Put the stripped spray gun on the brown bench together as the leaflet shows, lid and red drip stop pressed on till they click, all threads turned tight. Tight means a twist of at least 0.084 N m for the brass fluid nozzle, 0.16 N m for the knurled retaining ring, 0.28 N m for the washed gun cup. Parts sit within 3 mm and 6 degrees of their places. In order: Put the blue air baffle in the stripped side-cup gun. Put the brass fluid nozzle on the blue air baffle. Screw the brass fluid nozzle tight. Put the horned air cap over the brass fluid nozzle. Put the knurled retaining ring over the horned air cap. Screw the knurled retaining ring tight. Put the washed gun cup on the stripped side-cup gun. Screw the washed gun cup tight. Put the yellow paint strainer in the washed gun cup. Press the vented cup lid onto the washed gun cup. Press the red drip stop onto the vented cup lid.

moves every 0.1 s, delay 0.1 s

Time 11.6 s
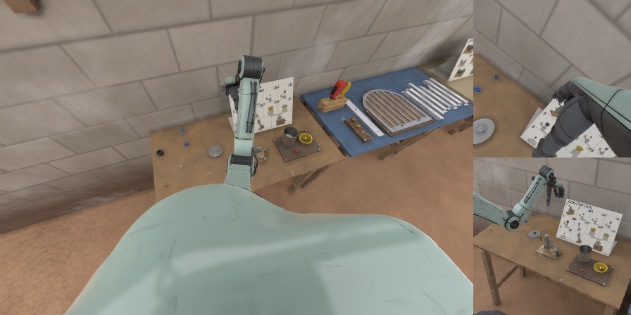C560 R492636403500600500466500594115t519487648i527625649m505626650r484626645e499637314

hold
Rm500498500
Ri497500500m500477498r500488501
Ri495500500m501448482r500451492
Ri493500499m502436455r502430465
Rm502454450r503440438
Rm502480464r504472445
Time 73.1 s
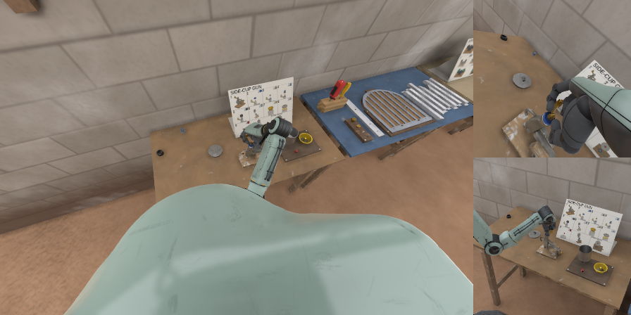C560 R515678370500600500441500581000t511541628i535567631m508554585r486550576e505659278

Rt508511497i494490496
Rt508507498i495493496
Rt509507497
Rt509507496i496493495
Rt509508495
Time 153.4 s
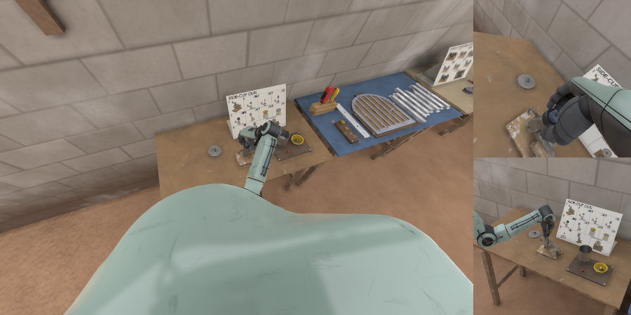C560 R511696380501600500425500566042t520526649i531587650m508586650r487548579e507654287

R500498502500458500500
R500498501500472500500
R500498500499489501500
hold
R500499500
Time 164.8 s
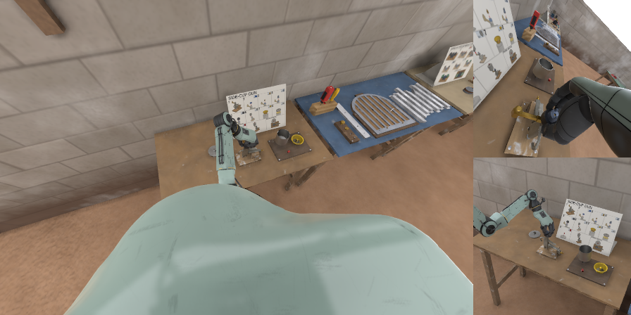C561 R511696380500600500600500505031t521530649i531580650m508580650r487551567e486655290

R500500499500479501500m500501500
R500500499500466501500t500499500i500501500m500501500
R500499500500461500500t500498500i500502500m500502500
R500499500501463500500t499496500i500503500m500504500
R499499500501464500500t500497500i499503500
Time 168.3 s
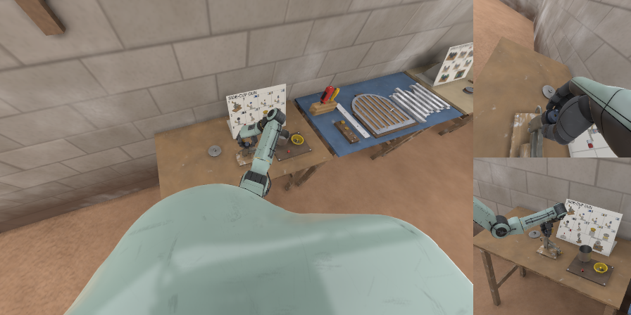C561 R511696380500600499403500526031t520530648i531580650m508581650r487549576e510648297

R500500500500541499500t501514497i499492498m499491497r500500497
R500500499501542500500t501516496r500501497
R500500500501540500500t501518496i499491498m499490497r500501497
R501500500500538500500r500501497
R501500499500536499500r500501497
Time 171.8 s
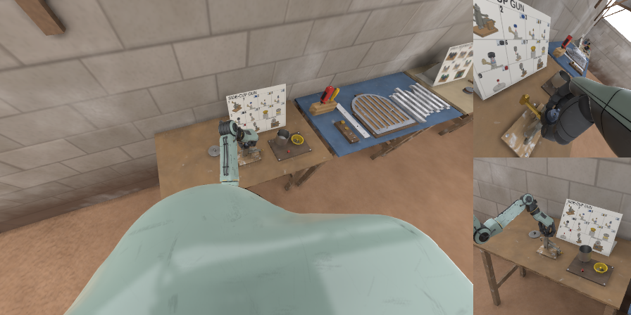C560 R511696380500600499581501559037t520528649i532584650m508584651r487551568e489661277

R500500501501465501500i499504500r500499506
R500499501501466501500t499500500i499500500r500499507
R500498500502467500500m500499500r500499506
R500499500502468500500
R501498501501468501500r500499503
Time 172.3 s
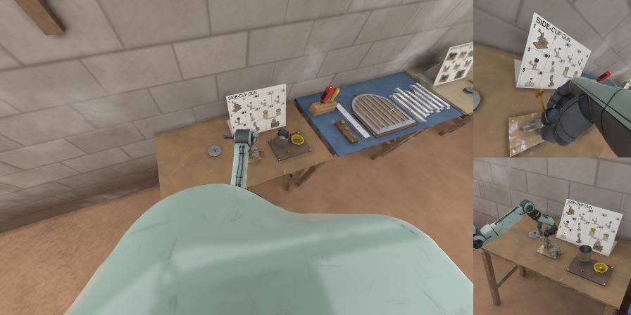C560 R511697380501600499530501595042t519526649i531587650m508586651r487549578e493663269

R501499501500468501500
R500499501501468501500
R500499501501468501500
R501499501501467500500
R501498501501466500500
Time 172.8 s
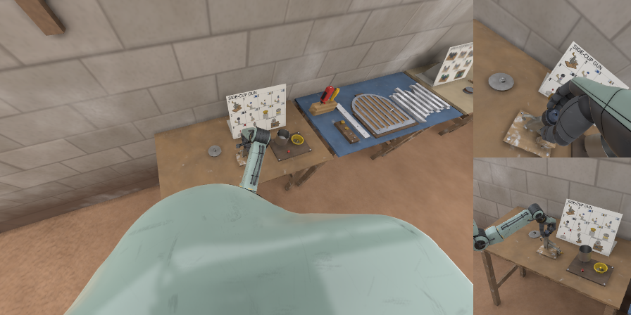C560 R511697380501600499468501595041t519526649i531586650m508586650r487548580e499661274

R500499501500464501500
R501499501500461501500
R501499501500459501500
R501499501500458501500
R500498501500458501500
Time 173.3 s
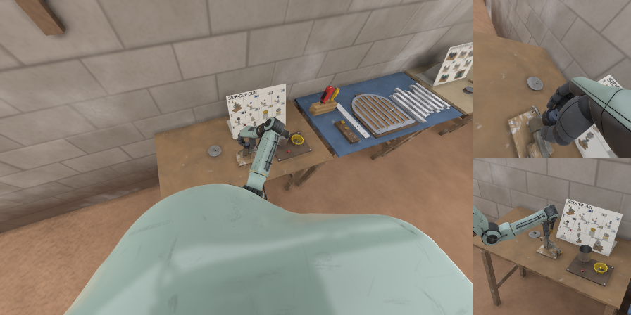C560 R511697380500600500408500540041t519526649i531586650m508586650r487548580e508652291

R500498501500470500500
R499498501500488500500
hold
hold
Rt500501500i500498500m500498500
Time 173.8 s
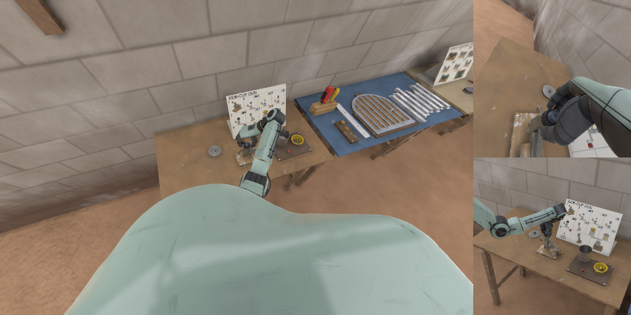C560 R511696380500600500403500523041t519526649i531586650m508586650r487548580e511647299

Rt500505500i500494500m500494500
Ri500493500
Rt500505500i500493500m500494500
Rt500500499i500493499m500498499
Rt500506499i500496499m500496498
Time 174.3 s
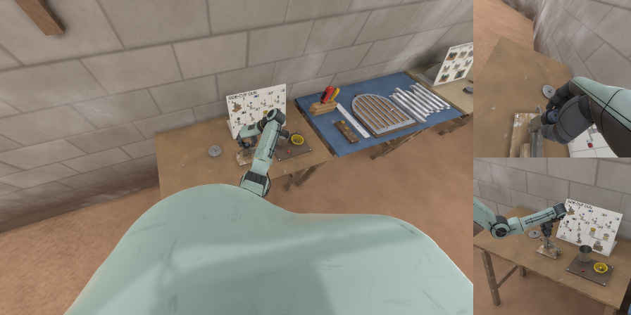C560 R511696380500600500403500523032t519529649i531580651m508581651r487548580e511647299

Rt501513497i499495498m500494497r500500497
R501500500t502520495i499492497m500491496r500500496
Rm500491497
R500500500500512500500i499491498r500500496
R500500500500530500500
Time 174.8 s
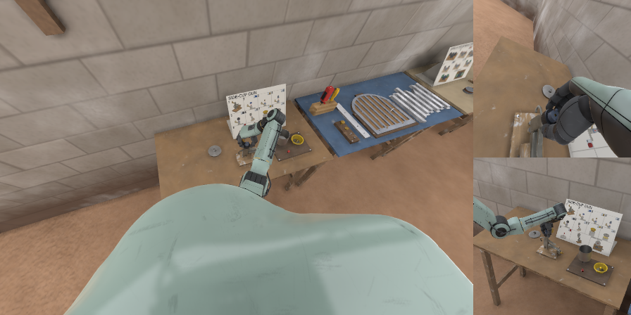C561 R511697380500600500405500530030t520531648i532579650m508580650r487548575e510648297

R500499500500540500500i498491498r500500497
R500500499500542500500r500501497
R500500499500540500500
R500500500501538499500r500501497
R500500500501537499500
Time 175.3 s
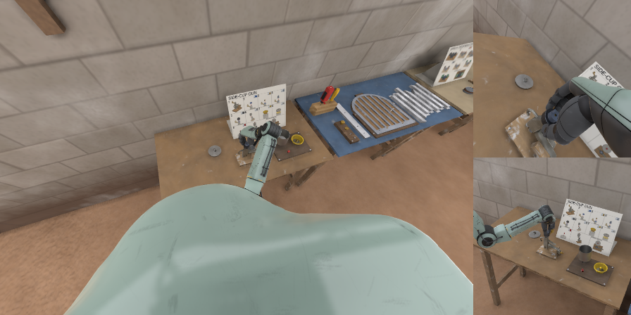C560 R511696380500600499451500587030t520531648i531579650m508580650r487549571e502659278

R500499499500535499500r500501497
R500500499500533499500
R500500500500533499500
R500499499500532499500r500502499
R500500499500532499500
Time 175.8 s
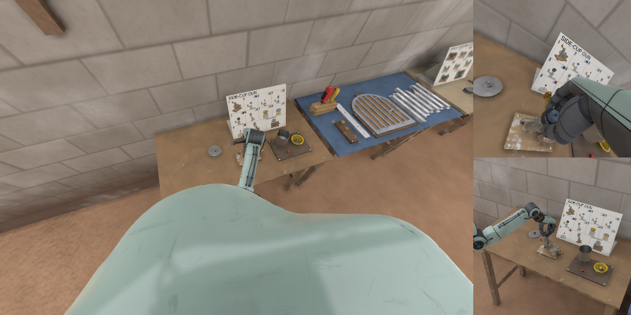C560 R511696380500600499515501599030t520531648i531579650m508580650r487551567e494663269

R500500499500532499500
R500499499500532499500
R500500499500533500500
R500500499500533500500
R500500499499534500500
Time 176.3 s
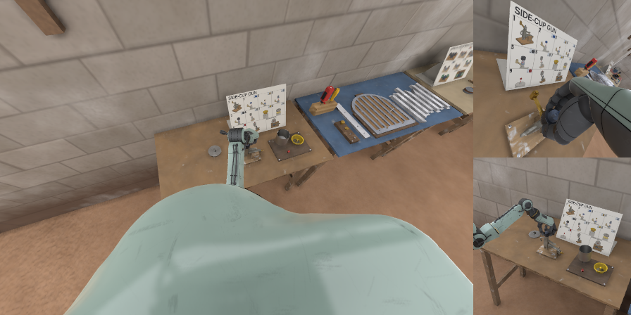C561 R511697380500600501570500571030t520531648i531579650m508580650r487552567e490662272

R500500499499536500500
R500500500499538500500
R500500500499539500500
R500499499499535500500
R500499499499520500500
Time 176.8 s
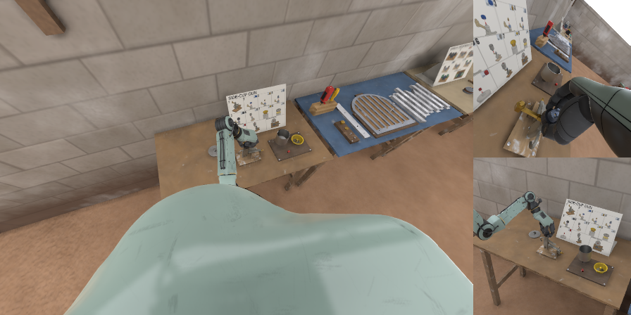C561 R511697380500600500600500504030t520531648i531579650m508580650r487552567e486655289

hold
hold
R500499499500498500500t500516496m500492497
Rt500507499i499496499m500496499
R500499499500497500500t499500500i500501500m500501500
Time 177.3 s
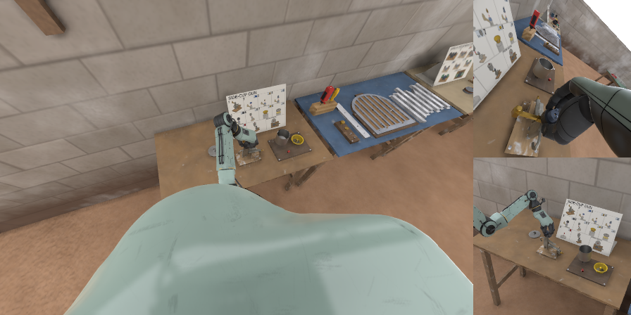C561 R511697380500600500600500504030t521531648i531580650m508580650r487552567e486655290

R500499499500492500500t499500500
R500500500500479500500t499500500i500501500m500501500
R500500500500466501500t499499500m500501500
R500500499500462501500t500498500i500502500m500502500
R500500500501463500500t500496499i500504499m500504499
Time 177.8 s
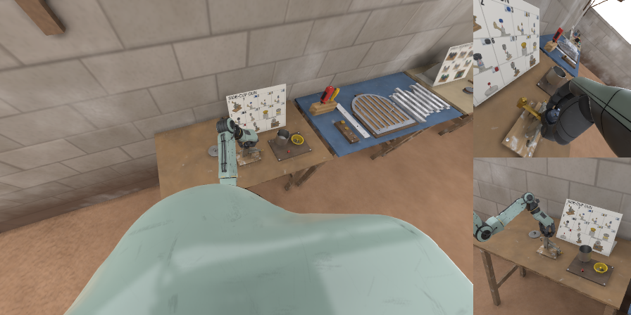C560 R511697380500600499588501547035t521528649i531583651m508582650r487552567e488660280

R500500500501464500500m500504500
R500499500501465500500t500499500i500503500m500503500r500499502
R500499500501467501500t499501500r500498506
R500499500501468501500
R501500500501468501500i499500500r500499506
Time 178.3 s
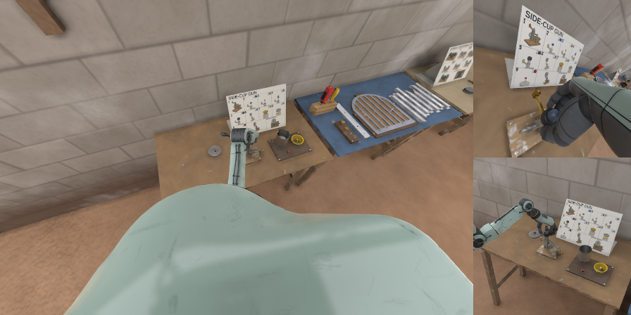C560 R511697380500600499541501591041t520526648i531587650m508586650r487550572e492663269

R501500501501468501500r500499506
R500500501501468500500t500500501r500499506
R500499501501468500500r500499504
R501499500500468501500
R501499500500467501500
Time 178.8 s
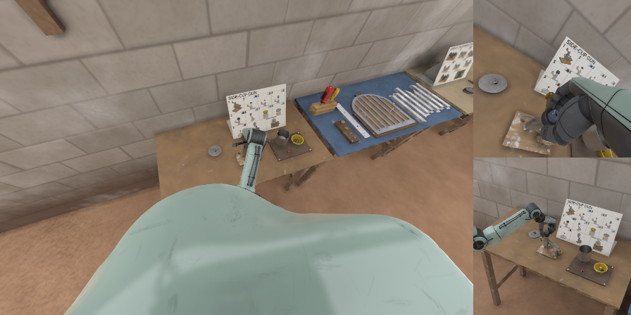C560 R511697380501600499481501598041t520526649i530587650m508586650r487549579e498662272

R500499501500466501500
R500500501500465501500
R501500501500463501500
R500499500499461501500
R500499501499459501500
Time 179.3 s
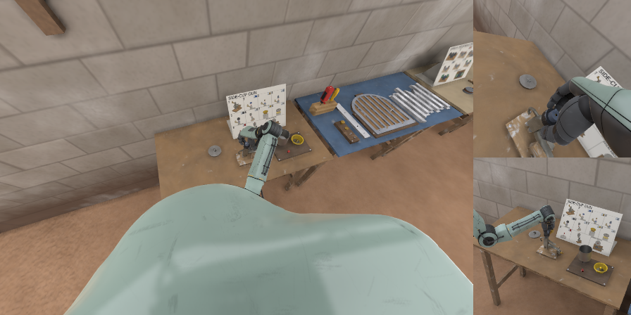C560 R511697380500600500417500556041t520526649i530587650m508586650r487549579e506655287

R500499501500458501500
R500498501500469500500
R500498500499486500500
hold
hold
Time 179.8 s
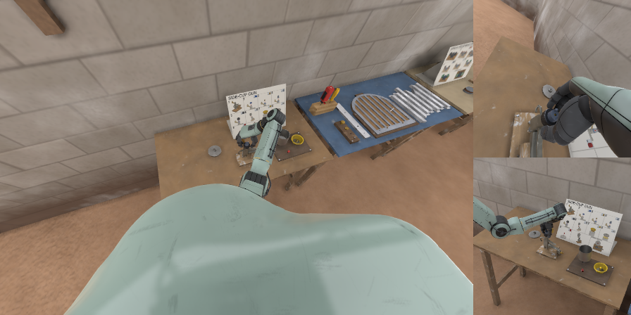C561 R511696380500600500402500522041t520526649i530587650m508586650r487549579e511647299

Rt500501500i500499500m500499500
Rt500505500i500496500m500496500
Rt500506500i500494500m500495500
Rt499506500i500494500m500495500
Rt499500500i500494500m500494500
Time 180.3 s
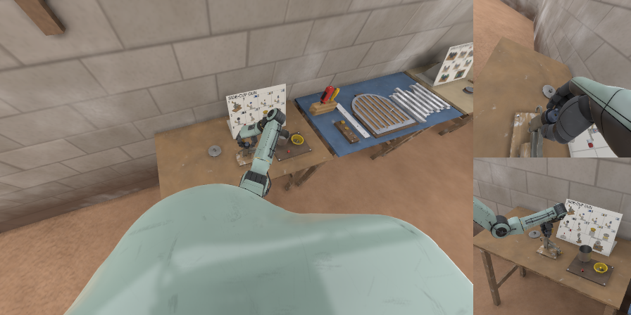C560 R511696380500600499403500522034t520530649i530582650m508582650r487549579e511647299

Rt500505498i500498499m500498499
Rt501513497i500495499m500495498r500500498
Rt502520495i499493498m500493497r500500496
Rt501520495i499492498m500492497
R500500500500511500500t501520495i499491498m500491497r500500497
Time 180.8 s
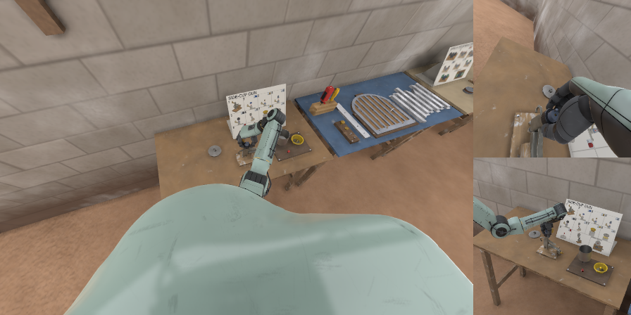C560 R511696380500600499403500522031t520531649i531581650m508581650r487549576e511647299

R499500500500529500500r500500497
R499500500501539500500m499491497r500500497
R500500500501541499500r500500497
R500500500500541499500r500501497
R500500500500539500500
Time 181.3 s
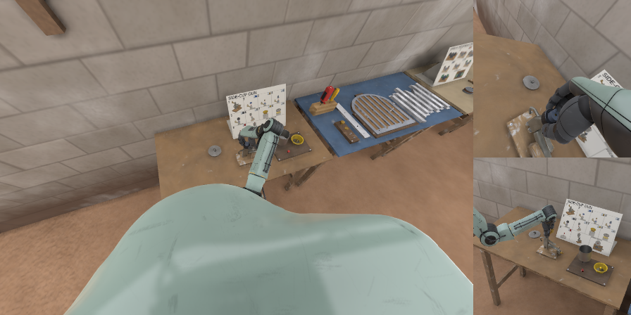C560 R511697380500600499439501579030t519531649i531580650m508581650r487549571e504658282

R500500500501536500500t503519495r500501497
R500500500501535499500
R500500500500533499500
R500500500500532499500r499502499
R500500500500532499500
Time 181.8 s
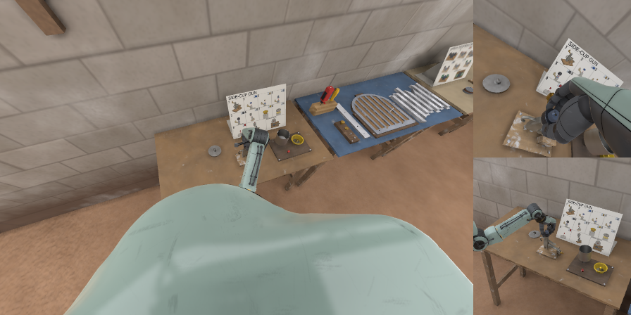C560 R511697380500600499501501600030t520531649i531580650m508581650r487550568e496662270

R500500500500532499500
R500500500500532499500
R500500500500532500500
R500500500500532500500
R500500500500533499500
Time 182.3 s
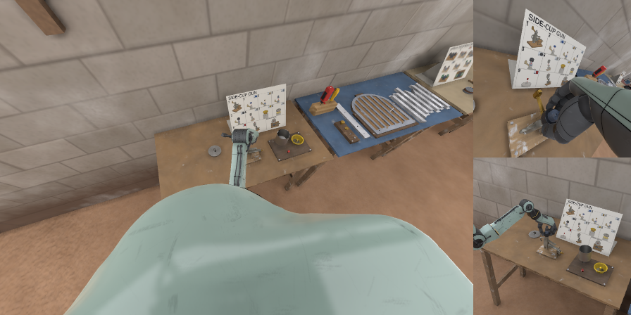C560 R511697380499600500559500580030t520531649i531580650m508581650r486552568e491662271

R500500500500535499500
R501500500499536500500
R501500500499538500500
R500500500499539500500
R500500500499536500500
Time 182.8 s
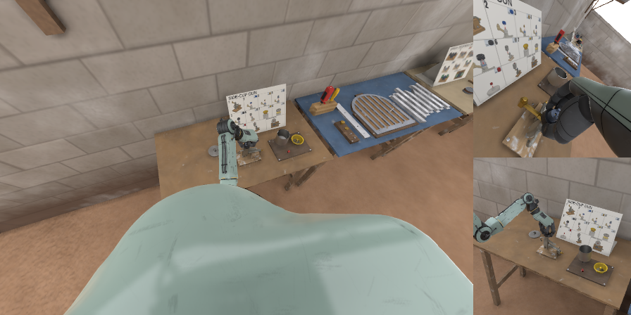C560 R511697381500600500598500522030t520531649i531580650m508581650r486552568e487657285

R500500499499521499500
hold
R501499499500500500500
hold
Rt501513497i499493498m500494498
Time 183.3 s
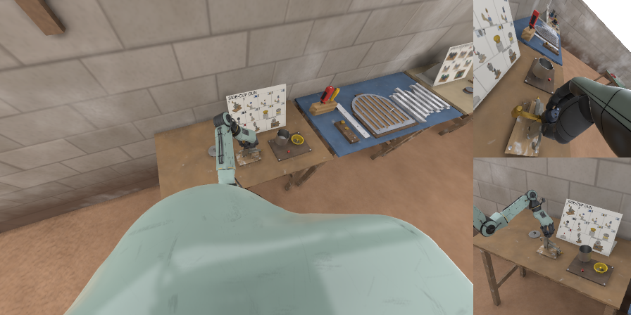C561 R511697380500600500600500503031t521531649i531580650m508581650r486552568e486654291

Rt500504499i500498499m500498499
R500500500500498501500t500499500i500501500m500501500
R500500500500496501500
R500500499500491500500i500501500m500501500
R500500499500478500500t499500500i500501500m500501500
R500500500500466500500t499497500i500503500m500504500
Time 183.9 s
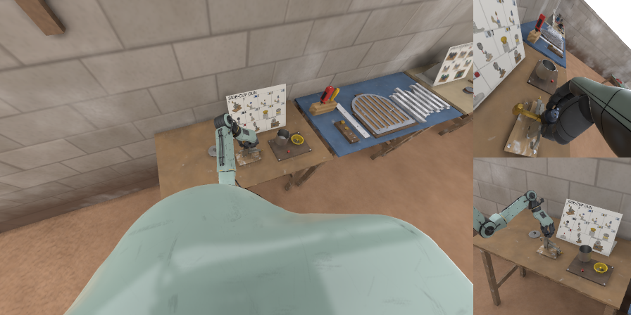C561 R511697380500600499596500528035t521529649i532583650m508583650r486552568e487657286

R500499500500462500500t499496500i499505500m500504500r500498504
R501499499501463500500t499497500i499504500r501497507
R501500500501464501500i499502500m500501500r501497508
R500500500501466501500r500499507
R500500500501467500500i500499500r500500505
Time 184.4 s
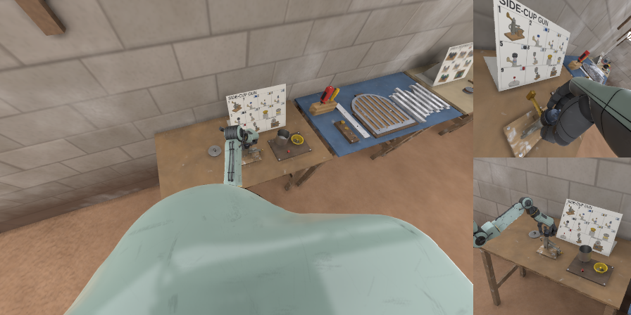C560 R511697380500600499562501579042t520526649i531587650m508587650r487548576e491662272

R500500500501468500500r500500503
R500499500501468501500
R501499501501468501500
R501500501501469501500
R500500501500469501500
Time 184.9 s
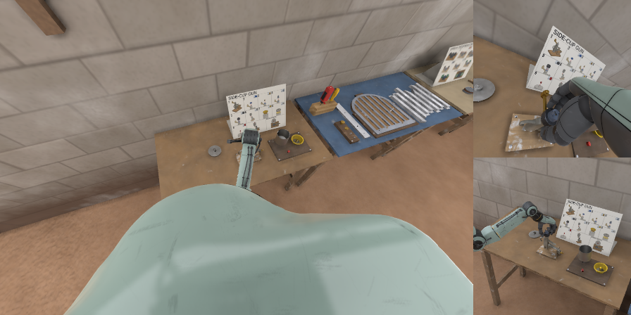C560 R511697380500600499505501600042t520525649i531586650m508587650r487548579e495663270

R500499500500467501500
R501499500500466501500
R501499501500466501500
R500500501500465501500
R500500500500463501500
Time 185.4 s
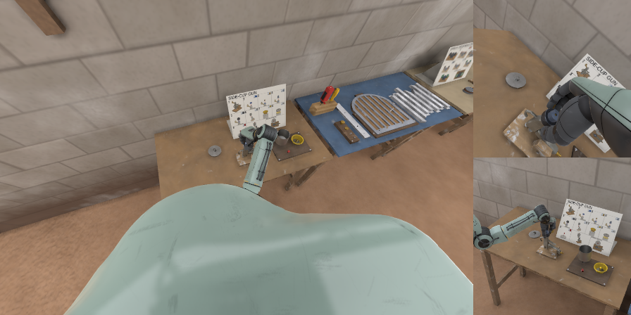C560 R511697380500600500437500578042t520525649i531586650m508587650r487548579e503658280

R500499500500461501500
R500499501499459500500
R500499501499458500500
R500499501499470501500
R500499500499488501500
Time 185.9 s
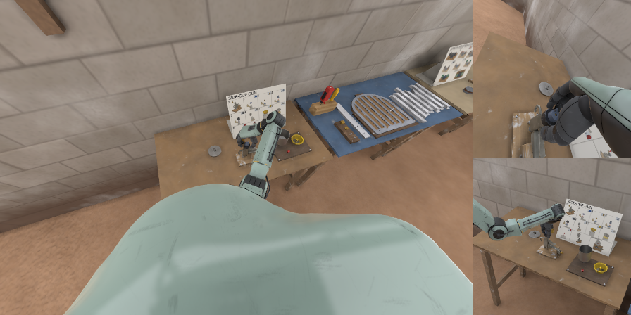C561 R511697380500600500403500523042t520525649i531586650m508587650r487548579e510647298

hold
R500499499500500500500
R500499500
Rt500502500i500498500m500499500
Rt500505500i500495500m500495500
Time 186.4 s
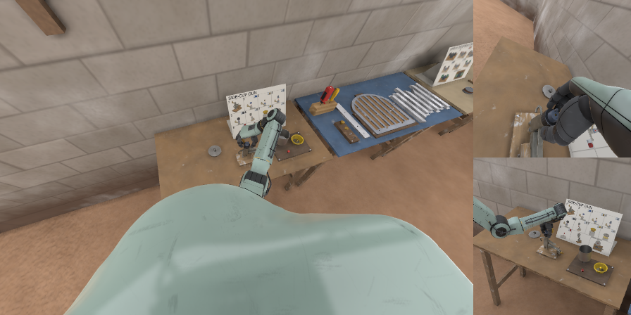C560 R511697381500600500403500522041t520526649i531586650m508587650r487548579e511647299

Rt500506500i500494500
Rt500505500i500494500m500495500
Rt500500499i500499500m500495500
Rm500498500
Rt501509498i499494498m500497498
Rt501519496i499489497m500493497r500500497
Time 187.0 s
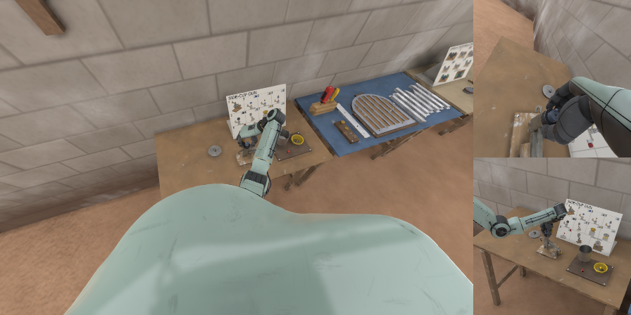C560 R511697381500600500403500522032t520529648i531581650m508581650r487548579e511647299

Rt502521495i499489497m500492497r500500496
R500500500500513500500
R499500500500532500500m500492497r500500497
R499500499500541500500t502520495i498489497m500491497r500500497
R500500499501542500500t502523494i498487497m499490497r500500497
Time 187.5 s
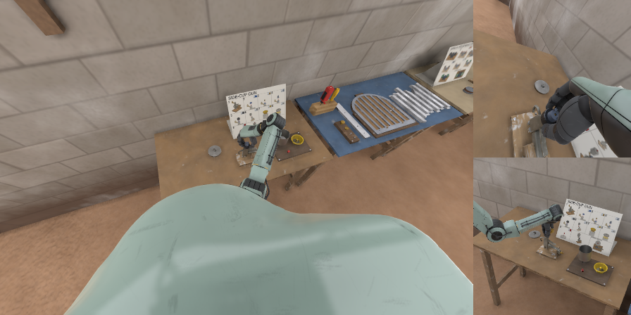C560 R511697381500600499419500558030t519531648i531580650m508580650r487549574e507654289

R500500500501540499500t503527492i498485496m499488495r500501497
R499500500500538499500r500501497
R500500500500537500500r500501497
R500500500501535500500t504527492i497486496r500501497
R500500500501533499500
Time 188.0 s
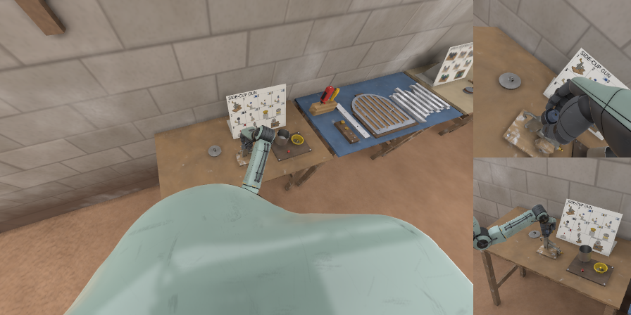C560 R511697380499600499478501598029t517532648i532579650m508580649r487550569e498661273

R500500500500532499500
R501500501500521499500t508526492r500502499
R501499500501508499500
hold
Rt510527492
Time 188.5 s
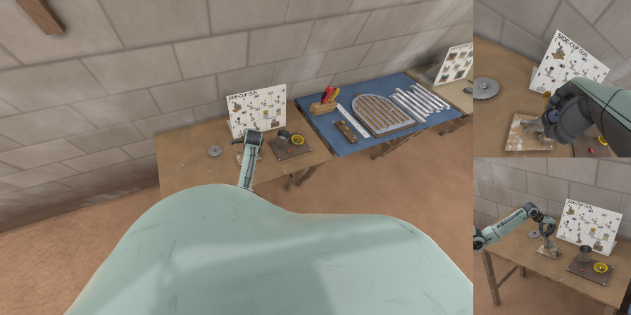C560 R511697380500600500509500600029t515532648i532579650m508581649r487552567e495663269

hold
R501499500500506500500
R501499501500514500500t511527492
R501499500500517500500
R501499500500518499500
